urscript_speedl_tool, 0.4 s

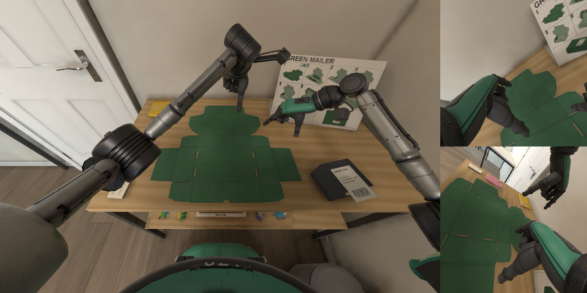R 221 375 392, -9 99 4, -91 -10 41, 72, tips 15 -12 123, 15 105 124, 6 44 78, -10 40 71, -22 38 64. L 64 302 470, 0 100 0, -1 0 -100, 72, tips 15 12 123, 15 -105 124, 6 -44 75, -10 -40 67, -21 -39 60. Base. Head 1 45. Camera 518, 0 78 63, 100 0 0

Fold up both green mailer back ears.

speedl(in_tool([-0.002, 0.001, 0.005, 0.00, 0.00, 0.00]), a=5) # right
rq_move(79) # right
set_thumb([0.001, 0.010, 0.004]) # right
set_index([0.000, -0.012, 0.003]) # right
set_middle([-0.001, -0.001, -0.005]) # right
set_ring([0.000, 0.001, -0.008]) # right
set_little([0.001, 0.000, -0.004]) # right
speedl(in_tool([-0.012, -0.001, 0.009, 0.00, 0.00, 0.07]), a=5) # left
rq_move(84) # left
set_thumb([0.000, -0.010, 0.003]) # left
set_index([-0.001, 0.027, 0.004]) # left
set_middle([0.000, 0.000, 0.000]) # left
set_ring([0.000, 0.000, 0.000]) # left
set_little([0.000, 0.000, 0.000]) # left
set_base([0.000, 0.000, 0.000])
set_head([0.00, 0.00])
